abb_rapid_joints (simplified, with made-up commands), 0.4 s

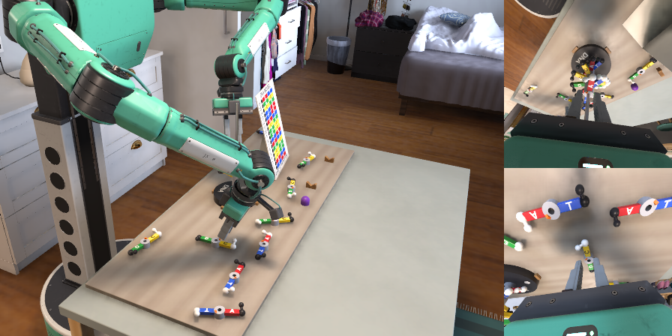R joints 79 28 -116 68 107 -75 -147, 597 -233 65, -38 -2 -92, 5 -100 0, 21. L joints 89 29 -114 117 61 -51 44, 494 19 189, 21 -31 -93, 82 58 0, 21. Torso joints 778. Base. Camera 1040 -1094 770, -35 81 -48, 91 41 3
T_ROB_R: MoveAbsJ [78.9,27.7,-116.1,67.6,106.5,-75.5,-147.2], v10, fine, tool0;
T_ROB_R: g_MoveTo 21.2;
T_ROB_L: MoveAbsJ [89.2,28.8,-114.4,116.9,61.0,-51.2,44.3], v10, fine, tool0;
T_ROB_L: g_MoveTo 21.2;
Set_torso [777.7];
Set_base [0.0,0.0,0.0];

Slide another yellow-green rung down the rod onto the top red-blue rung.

T_ROB_R: MoveAbsJ [79.2,27.9,-116.1,68.0,106.6,-75.7,-147.0], v10, fine, tool0;
T_ROB_L: MoveAbsJ [89.9,24.3,-113.9,123.8,59.1,-53.4,45.9], v200, fine, tool0;
Set_torso [773.7];
